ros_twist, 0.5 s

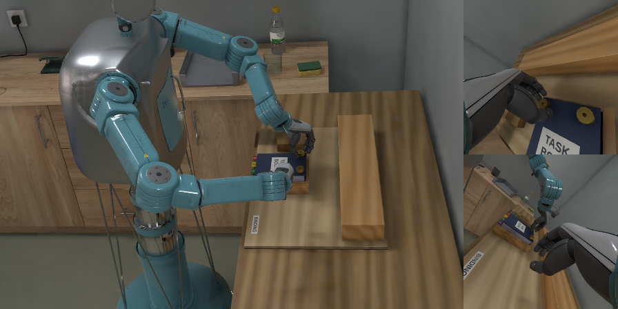R 474 -233 1001, 7 34 -94, 19 92 34, 21, tips 15 29 125, 24 64 126, 6 65 125. L 511 41 934, 0 -1 -100, -68 -73 0, 29, tips 16 -24 124, 24 -69 125, 6 -68 125. Base. Camera 599 -1634 2138, -15 80 -58, 99 11 -10

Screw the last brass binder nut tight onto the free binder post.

right_twist: {linear: {x: 0.000, y: 0.000, z: 0.000}, angular: {x: 0.00, y: 0.00, z: 0.00}}
right_gripper: {position: 0.021}
right_thumb: {thumb_x: 0.000, thumb_y: 0.000, thumb_z: 0.000}
right_index: {index_x: 0.000, index_y: 0.000, index_z: 0.000}
right_middle: {middle_x: 0.000, middle_y: 0.000, middle_z: 0.000}
left_twist: {linear: {x: -0.001, y: -0.001, z: 0.000}, angular: {x: 0.00, y: 0.00, z: 0.86}}
left_gripper: {position: 0.018}
left_thumb: {thumb_x: 0.000, thumb_y: -0.009, thumb_z: 0.000}
left_index: {index_x: 0.000, index_y: 0.008, index_z: 0.000}
left_middle: {middle_x: 0.000, middle_y: 0.006, middle_z: 0.002}
cmd_vel: {linear: {x: 0.000, y: 0.000}, angular: {z: 0.000}}
